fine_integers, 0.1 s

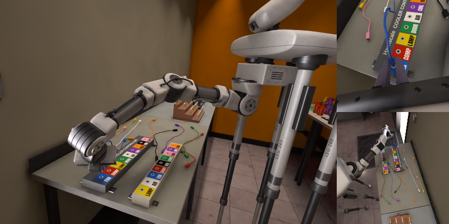R 836 149 90, -2 -67 -74, -100 2 1, 13. Base. Camera 741 717 449, -20 -94 -27, -98 19 8
83612,14878,9037,17727,-17945,6733,1256,0,0,0

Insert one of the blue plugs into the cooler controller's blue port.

83802,14889,8431,17681,-17826,6685,256,-6,-1,-1
